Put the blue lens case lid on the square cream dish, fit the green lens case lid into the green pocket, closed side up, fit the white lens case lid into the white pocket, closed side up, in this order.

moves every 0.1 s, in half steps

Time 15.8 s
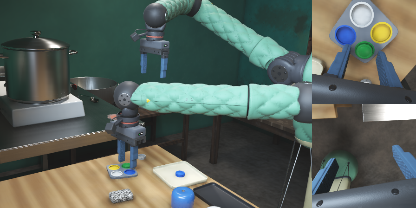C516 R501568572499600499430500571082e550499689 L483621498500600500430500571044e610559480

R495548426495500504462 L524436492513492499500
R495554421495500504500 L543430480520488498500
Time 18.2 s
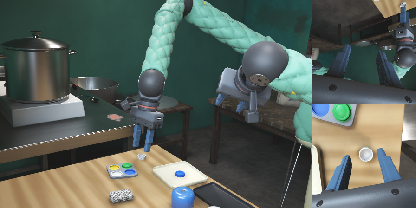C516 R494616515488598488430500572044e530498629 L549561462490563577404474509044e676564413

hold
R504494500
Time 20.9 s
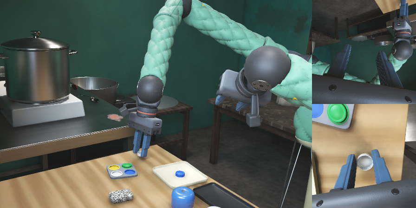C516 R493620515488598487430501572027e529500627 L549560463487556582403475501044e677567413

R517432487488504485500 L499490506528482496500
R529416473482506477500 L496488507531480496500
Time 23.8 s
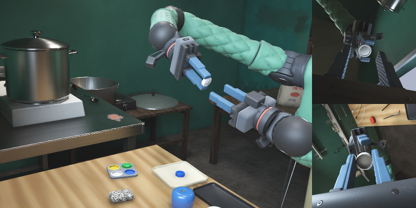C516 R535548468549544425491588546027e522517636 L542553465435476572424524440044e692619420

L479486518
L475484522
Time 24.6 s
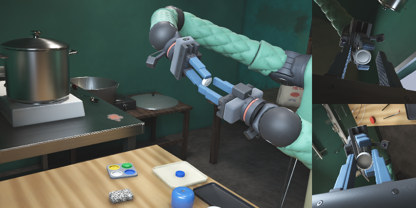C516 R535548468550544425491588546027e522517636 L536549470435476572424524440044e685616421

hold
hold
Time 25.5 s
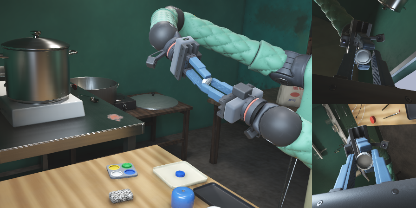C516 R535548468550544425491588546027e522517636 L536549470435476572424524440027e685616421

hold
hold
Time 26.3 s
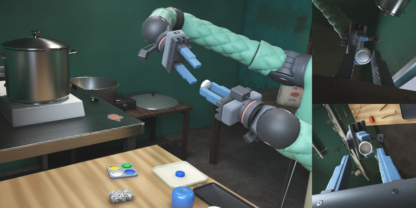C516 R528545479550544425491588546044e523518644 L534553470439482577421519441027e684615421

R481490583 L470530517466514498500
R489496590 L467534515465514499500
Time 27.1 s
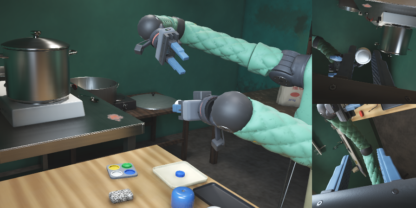C516 R524546514549544425491588546044e529530677 L519569476458527587409493458027e664594424

R501500529 L470534510465514499500
R503498514 L469534509465514499500
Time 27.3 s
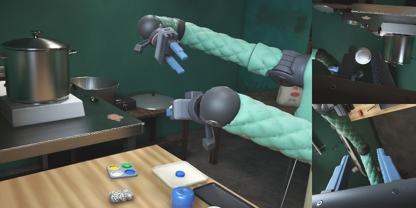C516 R524546517549544425491588546044e530531680 L515573478463538585407488465027e659589426

L466534509465514499500
R504496500 L466534509463514498500
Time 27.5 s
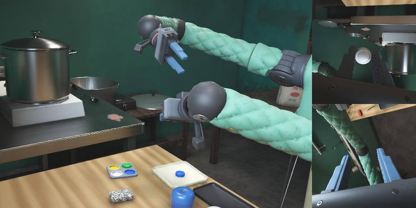C516 R524546517550544425491588546044e530531680 L511577479468549581405484472027e653584429

L469532511463514498500e437444541
L470530510465516499500
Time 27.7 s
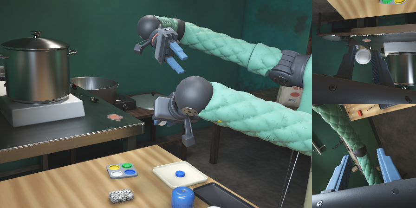C516 R524546517550544425491588546044e531531680 L507581480473560575404482480027e648578432

L467530508465516499500
R504496500 L467532508463514498500
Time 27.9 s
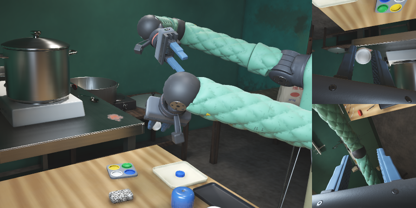C516 R524546517550544425491588546044e530531680 L503585481478569569403480488027e642573437

L467532508463514498500
L468532506465514499500
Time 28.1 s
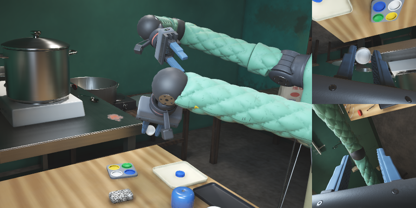C516 R524546517550544425491588546044e530531680 L499589481482578560402480496027e636568442

L468530506465514499500
L466530505465514499500
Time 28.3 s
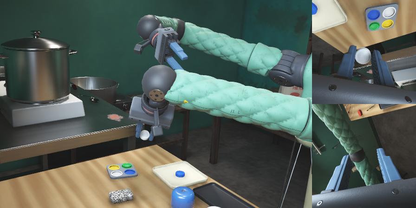C516 R524546517550544425491588546044e530531680 L495593482485585550402480505027e631564447

L466528505465514499500
L468528506464514501500
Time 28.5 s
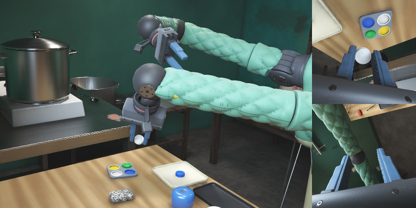C516 R524546517550544425491588546044e530531680 L491596482488591540403481513027e626561454

L468530506462516500500
L469530504465516499500
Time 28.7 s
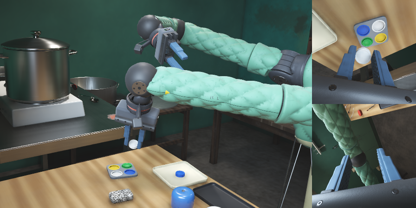C516 R524546517550544425491588546044e530531680 L487600483490596528404484521027e621558460

L468530506465514499500
L470532502465514499500
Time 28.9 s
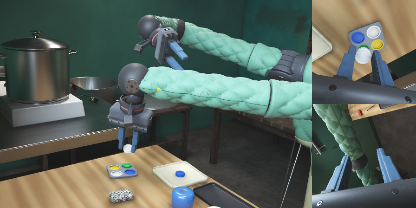C516 R524546517550544425491588546044e530531680 L483604483492598516405488528027e617556468

L472534504462516500500
L475536503462516500500
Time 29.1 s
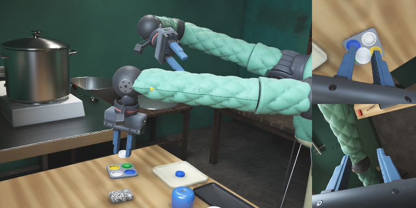C516 R524546517550544425491588546044e530531680 L480608483493600502407493535027e613556476

L480536502465514499500e458514597
L488534500474510500500e463518581
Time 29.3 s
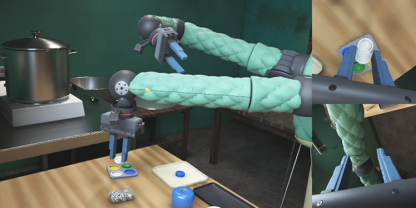C516 R524546517550544425491588546044e530531680 L477612484493599491409498541027e610556482

L494530501480508502500e471522565
L500522500488506500500e478526554
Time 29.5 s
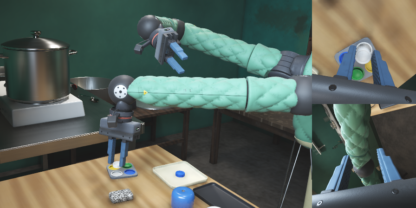C516 R524547517550544425491588546044e530531680 L476616483493599485410500543027e608556485

L503512502
L507506500
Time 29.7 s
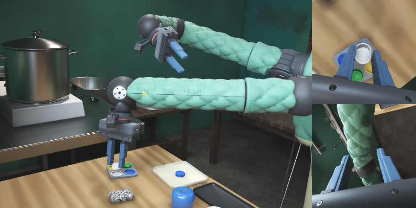C516 R524546517550544425491588546044e530530680 L476617483493598484410501544027e608557486

hold
L504496500
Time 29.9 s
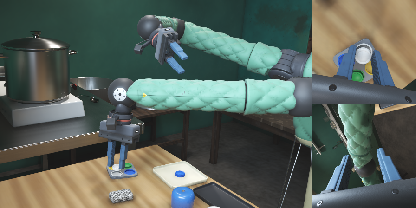C516 R524546517550544425491588546044e530530680 L476618483493598484410501544027e608558486

hold
hold
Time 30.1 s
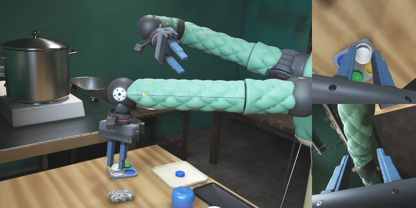C516 R524546517550544425491588546044e530530680 L476617483493598484410501544027e608558486

L506504501
L506512501
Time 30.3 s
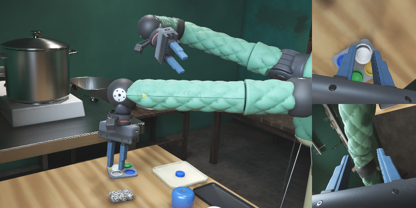C516 R524546517550544425491588546044e530530680 L476619483493599484410501544027e608558486

L508512503
L508508503
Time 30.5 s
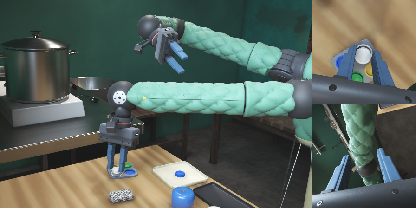C516 R524546517550544425491588546044e530530680 L476620484493598484410501544027e608559486

L507504500
L507502500
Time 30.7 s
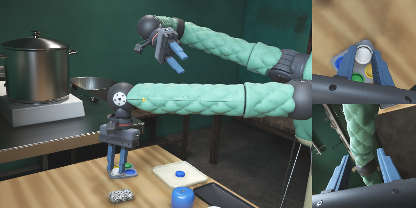C516 R524546517550544425491588546044e530530680 L476621483493598484410501544027e608560486

L507502500
L506502501
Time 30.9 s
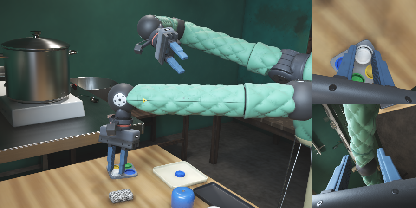C516 R524546517550544425491588546044e530530680 L476622484493598484410501544027e608560486

L504502500
L506504501
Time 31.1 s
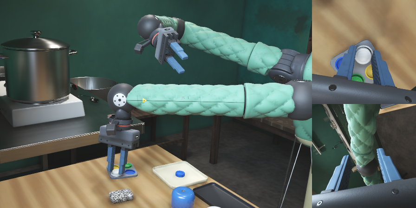C516 R524546517550544425491588546044e530530680 L476622484493599484410501544027e608560486

L506504501
hold
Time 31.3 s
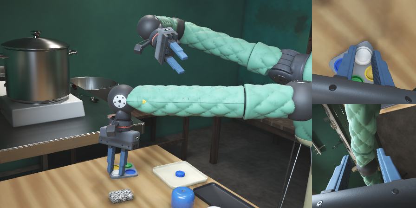C516 R524546517550544425491588546044e530530680 L476623484493599484410501544027e608561486

hold
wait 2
L507496500500500500510
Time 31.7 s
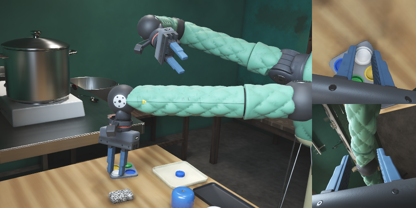C516 R524546517550544425491588546044e530530680 L476623484493598484410501544027e608561486

hold
hold
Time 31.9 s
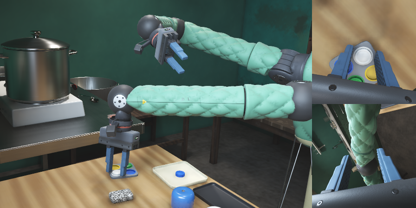C516 R524546517550544425491588546044e530530680 L476623483493599484410501544037e608561486

hold
L506492501
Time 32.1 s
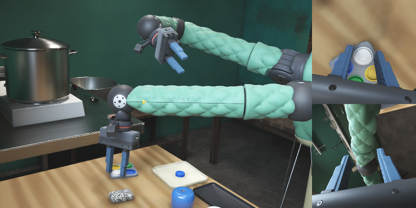C516 R524546517550544425491588546044e530530680 L476623483493599484410501544037e608561486

L506484501
L506470501499500502513
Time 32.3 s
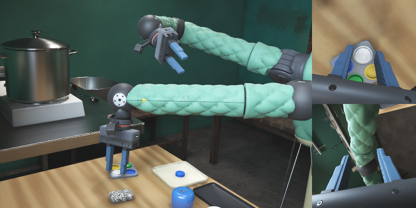C516 R524546517550544425491588546044e530530680 L476621484493598484410501544048e608560486

L510440506
L519412512e494462517
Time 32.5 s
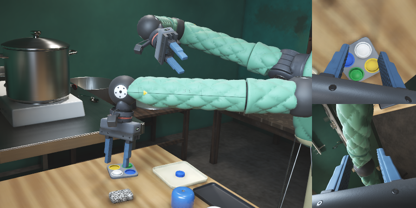C516 R524546517550544425491588546044e530530680 L477614484493598484410500544050e608557484

L528400523e501452506
L533402530e504458500
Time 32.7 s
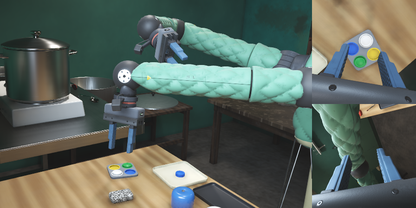C516 R524546517550544425491588546044e530531680 L480603487492598483410500544050e611550481

L529428525e497474508
R503498499 L523454519
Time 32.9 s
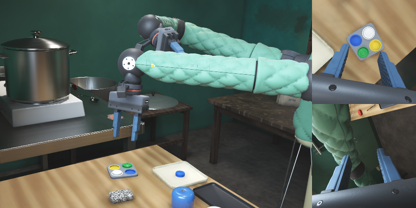C516 R525546517550544425491588546044e530531680 L482596490492598483410500544050e613545478

L512478510
hold
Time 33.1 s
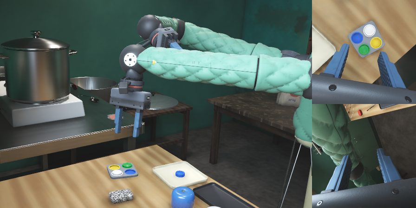C516 R524546517550544425491588546044e530531680 L483595490492598484410500544050e613543477

L503496502
hold
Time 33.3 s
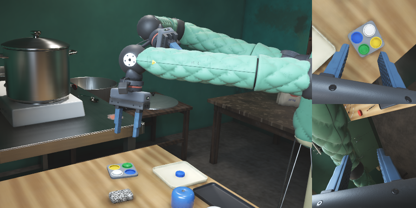C516 R524546517550544425491588546044e530531680 L483595490493598484410500544050e613543477

hold
hold
hold
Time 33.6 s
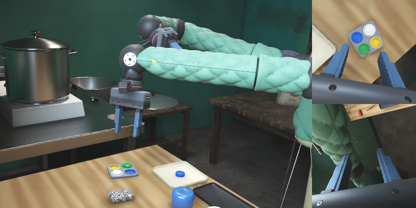C516 R524546517550544425491588546044e530531680 L483594490493598484410500544050e613543477

L504498500
hold
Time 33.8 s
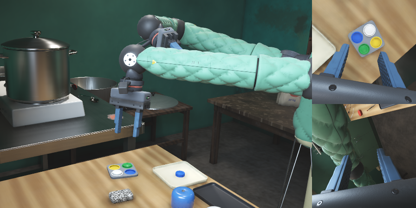C516 R524546517550544425491588546044e530531680 L483595491493598484410500544050e613543477

hold
hold
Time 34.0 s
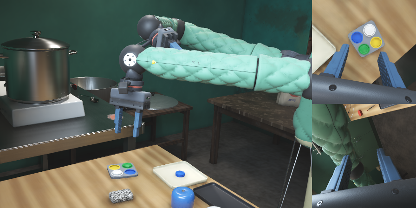C516 R524546517550544425491588546044e530531680 L483595491493598484410500544050e613543477

hold
hold
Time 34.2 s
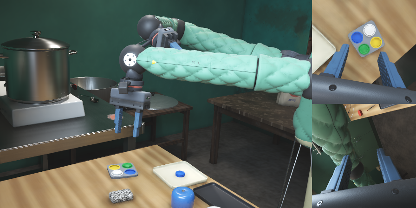C516 R524546517550544425491588546044e530531680 L483595491493598484410500544050e613543477

hold
hold
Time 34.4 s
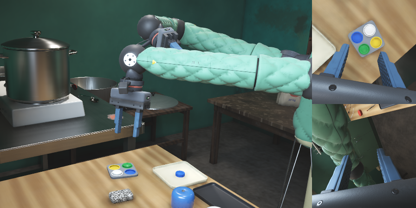C516 R524546517550544425491588546044e530531680 L483595490493598484410500544050e613543477

done
